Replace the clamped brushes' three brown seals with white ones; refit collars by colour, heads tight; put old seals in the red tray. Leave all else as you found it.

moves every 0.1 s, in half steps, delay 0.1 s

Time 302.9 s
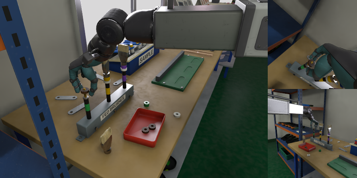C532 R467581377500600500413500549032t515524622i524571623m506571623r492532578l482532569e517530360

hold
Rl500500501
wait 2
Rt500503500i500498500m500497500
Rt500504500i500497500m500495500
Rt500504500m500495500
Rt500504500i500497500m500495500
Rt500503500i500497500m500495500
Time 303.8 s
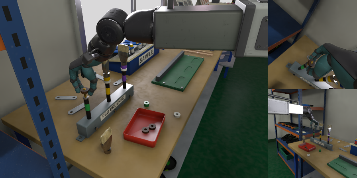C532 R467581377500600500413500549025t515527622i524569623m506567623r492532578l482532570e517530360

Rt500503500i500497500m500499500
Rt500503500i500497500
Rt500499500i500497500
Ri500496500
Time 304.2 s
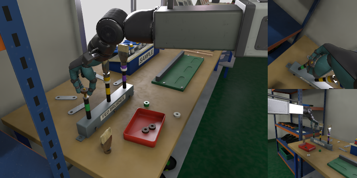C532 R467581377500600500413500549020t516530622i524566623m506566623r492532578l482532570e517529360

Rt500505499i499499500m500496499
Rt501515496i499495499m499492497r500499496l501499497
Ri499495498
Rt501515495i499492498m500491497r500499496l502499496
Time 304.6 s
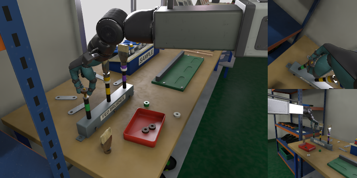C532 R467581377500600500413500549018t516531622i524564623m506565623r492531578l482532570e517529360

Rt501517493i498491497m500489496r500499496l502499496
Rt501519492i498490497m500488495r500499496
Rt501520492i498490497m499487495r500499496l501499496
Rt502521492r500499496l501499496
Rt502521491i499489497r500499496
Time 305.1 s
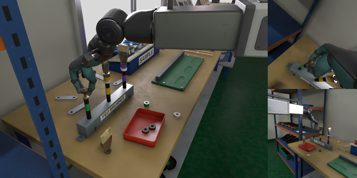C532 R467581376500600500413500549016t516533622i523564622m506564623r492529571l484530562e517530360

Rt502522491m500487495r500499496l500500497
Rt502523490r500499496
R499500503i498489497m500486494r500499496
Rt501524490r500500496l500501499
Rt501524489i498488497
Rt502525489m499485494l500501499
Rr499501498
Rt501520492i498491498m499488496
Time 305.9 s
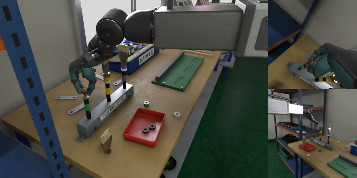C532 R467581377500600500413500549016t516532622i524563623m507564623r492529564l483531557e517530360

Rt500507498i499497500m500496499r500500499
Rt500499500i500501500m500501500r500499501
hold
Ri500501499m500501499
Rt500500499i500502500
Rt500498500i500506500m500503500
Rt500493500i500507500m500506500r500500503l500499504
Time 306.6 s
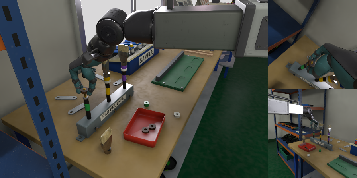C532 R467581377500600500413500549021t516530622i524566623m507567623r492528565l483531557e517530360

Rm500505500l500500505
Rt499496500i500501499m499502500r500502507l500501509
Rl500501505
Rl500500506
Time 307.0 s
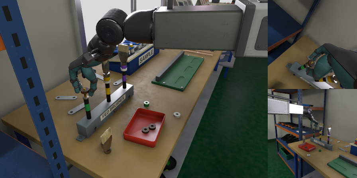C532 R467581377500600500413500549032t516524622i524571623m507572623r492528570l482531562e517530360

Rr499501503l500500505
Rr499501503
Rr499501503
Rr500501502l500501502
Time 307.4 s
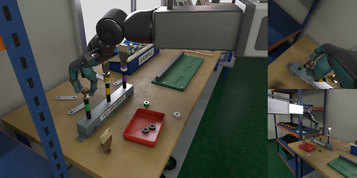C532 R467581377500600500413500549032t515524622i524571623m506571623r491531577l482531569e517530360

hold
hold
Rl500501501
hold
hold
R501498502
R503498501
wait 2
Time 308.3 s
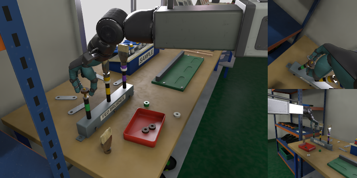C532 R467581376500600500413500549032t515524622i524571623m506571623r491531578l481532570e517529360

hold
Rt500503500i500498500m500496500
Rt500505500i500497500m500495500
Rm500495500
Rt500504500i500497500m500495500
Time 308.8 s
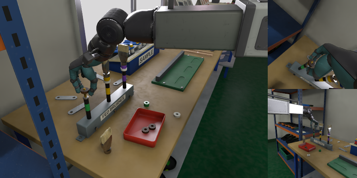C532 R467581376500600500413500549026t515527622i524568623m506567623r491531578l481532570e517529360

Rt500504500i500497500m501500500
Ri500497500
Rt500504500i500497500m500500499
Rt500499500i499500500m500498499
